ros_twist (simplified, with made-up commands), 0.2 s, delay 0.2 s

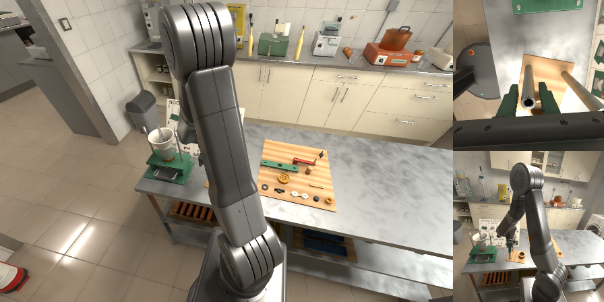R 395 210 136, 0 0 -100, 100 3 0, 32. Base. Head 13 45. Camera -90 20 762, 69 16 -71, 23 -97 0

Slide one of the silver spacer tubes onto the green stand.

twist: {linear: {x: -0.002, y: -0.002, z: 0.001}, angular: {x: -0.01, y: 0.01, z: 0.00}}
gripper: {position: 0.000}
cmd_vel: {linear: {x: 0.000, y: 0.000}, angular: {z: 0.00}}
head: {pan: 0.00, tilt: 0.00}
